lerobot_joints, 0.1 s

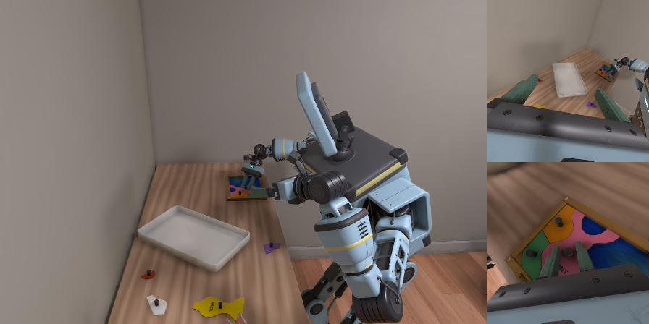R joints 140 130 -120 90 -60 68 -85, 232 -637 30, 55 40 -73, 58 -82 0, 30. L joints 99 45 -19 116 -75 79 -3, 455 161 474, 33 -87 -38, -94 -34 -5, 110. Torso joints 392. Base. Camera 852 1024 980, -31 -86 -41, -94 34 1
{"right_j1.pos": 139.6, "right_j2.pos": 130.2, "right_j3.pos": -119.8, "right_j4.pos": 89.5, "right_j5.pos": -59.9, "right_j6.pos": 67.9, "right_j7.pos": -84.8, "right_grip.pos": 27, "left_j1.pos": 98.9, "left_j2.pos": 45.5, "left_j3.pos": -19.1, "left_j4.pos": 115.5, "left_j5.pos": -75.0, "left_j6.pos": 78.8, "left_j7.pos": -3.0, "left_grip.pos": 100, "t1.pos": 391.7, "forward.pos": 0.0, "left.pos": 0.0, "turn_left.pos": 0.0}

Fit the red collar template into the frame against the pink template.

{"right_j1.pos": 137.1, "right_j2.pos": 130.3, "right_j3.pos": -115.9, "right_j4.pos": 91.3, "right_j5.pos": -59.2, "right_j6.pos": 69.0, "right_j7.pos": -82.8, "right_grip.pos": 36, "left_j1.pos": 98.9, "left_j2.pos": 45.5, "left_j3.pos": -19.1, "left_j4.pos": 115.6, "left_j5.pos": -75.0, "left_j6.pos": 78.8, "left_j7.pos": -3.0, "left_grip.pos": 100, "t1.pos": 391.7, "forward.pos": 0.0, "left.pos": 0.0, "turn_left.pos": 0.0}
